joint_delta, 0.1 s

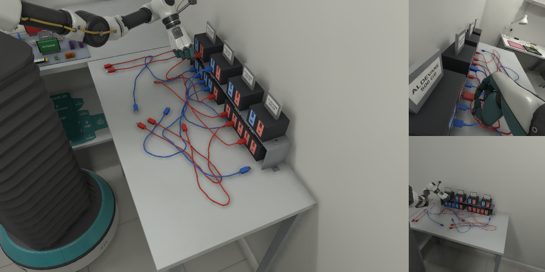R joints 49 8 36 -37 -97 136, 554 -448 116, 24 -28 -93, -72 -70 3, 0, tips 14 37 107, 19 52 108, 7 45 63, -10 43 56, -22 42 51. Torso joints 452. Base. Camera -350 -954 825, 60 28 -75, 48 -87 6

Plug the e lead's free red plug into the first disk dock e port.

R483498535498486493500t504511494i502489493m500500500r500500500l501499501 B500500500
